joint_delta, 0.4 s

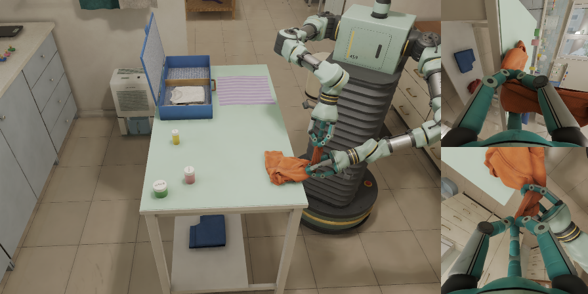R joints 98 9 -96 74 -124 91 90, 636 7 1019, 34 6 -94, -61 77 -17, 0, tips 0 -8 147, 6 5 148, -7 4 147. L joints 70 31 -104 85 -47 -11 -21, 640 0 877, 58 -74 -33, 57 8 82, 0, tips 0 6 148, 5 -2 148, -5 -2 149. Torso joints 376. Base. Camera 1645 232 1855, -63 -40 -66, -54 84 -1

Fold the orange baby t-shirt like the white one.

R505497501503499505503546t500531476i463477462m536479464 L493512501511494502497556t500466474i461522460m540522457 B500500500
